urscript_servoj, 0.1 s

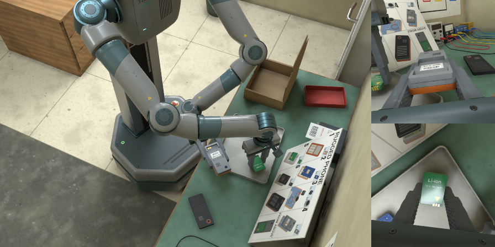R joints 66 7 -78 61 -115 86 -108, 698 -18 39, -1 0 -100, -34 -94 0, 43. L joints 53 5 -116 91 -41 -83 112, 606 -137 69, 94 -33 -6, -34 -94 0, 58. Torso joints 793. Camera 1106 -685 1428, -44 35 -83, 67 74 -4
servoj([1.1500, 0.1286, -1.3561, 1.0610, -2.0061, 1.5007, -1.8914]) # right
rq_move(170) # right
servoj([0.9181, 0.0905, -2.0176, 1.5817, -0.7144, -1.4422, 1.9628]) # left
rq_move(140) # left
set_torso([0.793])

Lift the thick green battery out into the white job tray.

servoj([1.1215, 0.1212, -1.3726, 1.0341, -2.0312, 1.4497, -1.8995]) # right
rq_move(190) # right
servoj([0.9182, 0.0908, -2.0179, 1.5821, -0.7156, -1.4423, 1.9632]) # left
rq_move(161) # left
